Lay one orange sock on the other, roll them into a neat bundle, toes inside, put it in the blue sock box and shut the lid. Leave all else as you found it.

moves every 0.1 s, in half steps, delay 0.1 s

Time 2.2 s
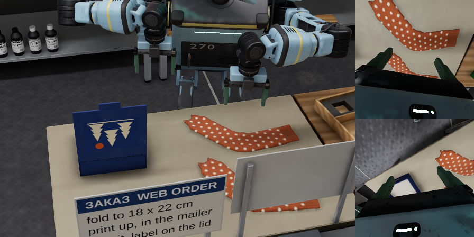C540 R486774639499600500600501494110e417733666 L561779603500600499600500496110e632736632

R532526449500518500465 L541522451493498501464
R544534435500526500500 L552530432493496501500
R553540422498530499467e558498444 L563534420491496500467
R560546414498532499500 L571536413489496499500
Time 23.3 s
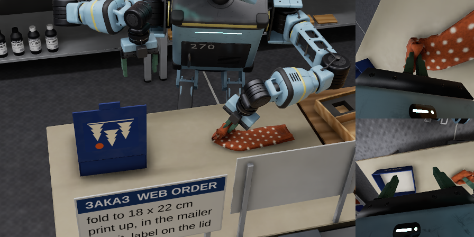C540 R473770634500600500596500530090e411736673 L551811607460586531569550447008e638767632

L510520489511500514528
hold
L500502500
L500500500500500500500
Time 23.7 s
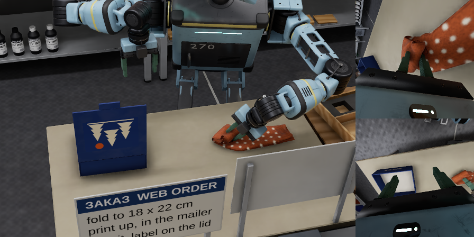C540 R473770634500600500596500530090e411736673 L552814606455582535565557450032e639771633

L503500499
L506488496
L511474492
L516460486497500496500e505470498
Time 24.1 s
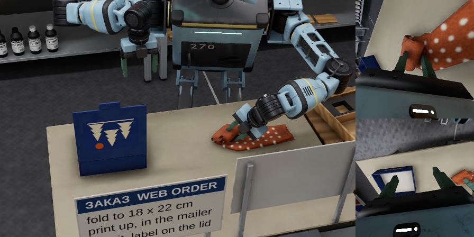C540 R473770634500600500596500530090e411736673 L553812605455582535565557450036e639770633

L518450487493500492527e501458494
L504456497484500478500e491446491
L487470509473500464500e471440486
L470480519464500452500e445430481
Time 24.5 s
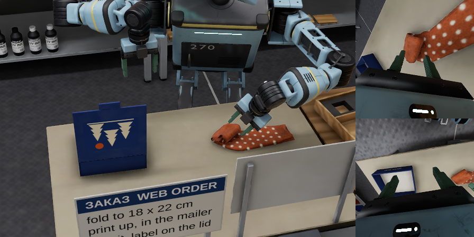C540 R473770634500600500595500530090e411737673 L555803603465590527571544446057e639761632

L465490525461500449500
L465496525461500449500
L468500524465500453500
L476498517476500468500
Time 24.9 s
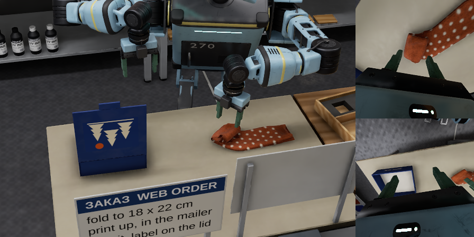C540 R473770634500600500596500530090e411736673 L548800609502600499579498439063e625747628

L487500509487500482500
hold
hold
hold
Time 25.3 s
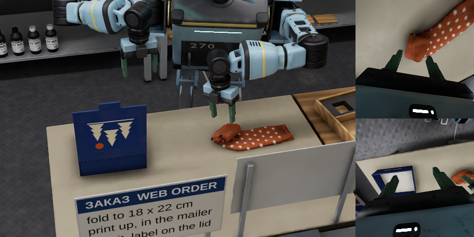C540 R473770634500600500595500530090e411736673 L545800610514598489578483440063e614742627

hold
L500520500500502500503
L500542500
L499560502500504500500
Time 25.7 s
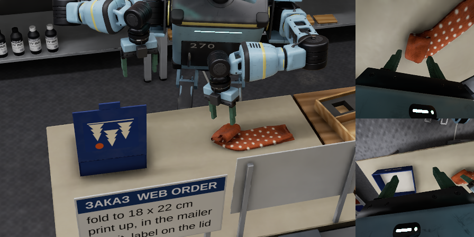C540 R473770634500600500596500530090e411736673 L545803610514598489578483440066e614743627

L500566500
L500560500
L500546500
L500526500
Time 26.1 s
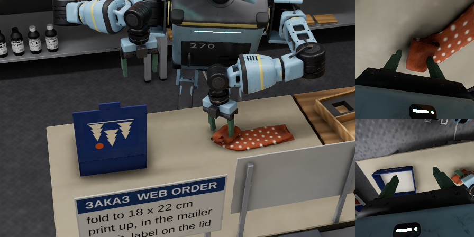C540 R473770634500600500596500530090e411736673 L545816610514598489577482439066e613750626

hold
L506508496
L511508492502500501460
L514508489500500500460
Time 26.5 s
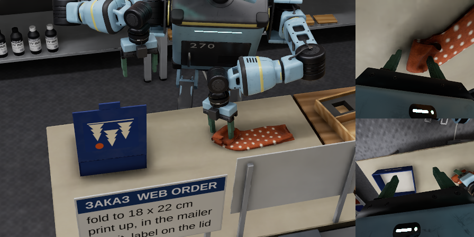C540 R473770634500600500596500530090e411736674 L545818610513599489577483438066e613752626

L515508488500500500460
L510508494503500499460
L505510498503500499490e504500500
L503512499502500501490e504500500
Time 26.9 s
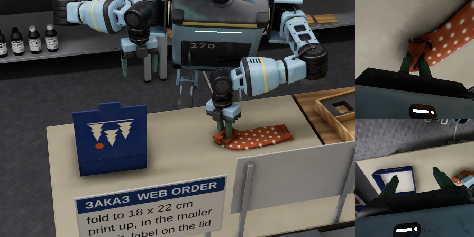C540 R473770634500600500595500530090e411736673 L548817608514598488577482439014e615751626

L502510501502500501492
L502510501502500501493
L502508501504500502494
L504496502504494504494
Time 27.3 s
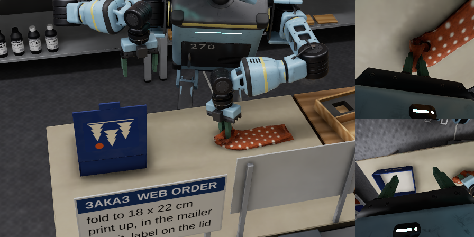C540 R473770634500600500596500530090e411737673 L548817608514598488577482439010e616751626

L511482501506486510495
L521468499512472520495
L530460499515458528495
L535466498515450532500
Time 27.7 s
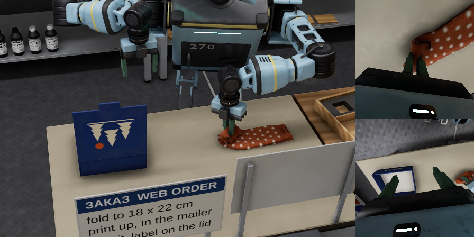C540 R473770634500600500596500530090e411737673 L552811608501600498589498455010e626751628

L535476498513448536500
L537484498511446537500
L537490498506446537500e596520544
L537496498502448539500e596520553
